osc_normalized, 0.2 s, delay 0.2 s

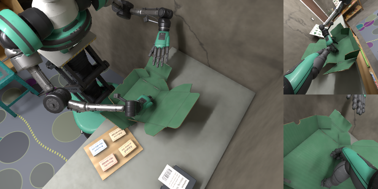R 503 2 818, 0 2 -100, 0 100 2, 83, tips 15 -2 125, 21 96 126, 4 96 125, -12 96 122, -27 95 107. L 426 267 948, 20 -8 -98, -37 92 -15, 29, tips 55 -104 74, 26 -144 97, 5 -153 102, -17 -142 102, -39 -121 88. Base. Camera 754 -345 1755, -28 38 -88, 80 61 1

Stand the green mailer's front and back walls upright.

[0.022, 0.034, 0.001, 0.002, 0.003, -0.006, -0.63, 0.000, 0.034, 0.003, 0.000, -0.013, 0.003, 0.000, -0.008, 0.001, 0.000, 0.000, 0.000, 0.000, 0.000, 0.000, 0.133, -0.134, -0.083, 0.162, -0.153, -0.182, 0.39, 0.000, 0.000, 0.000, 0.000, 0.000, 0.000, 0.000, 0.000, 0.000, 0.000, 0.000, 0.000, 0.000, 0.000, 0.000, 0.000, 0.000, 0.000]
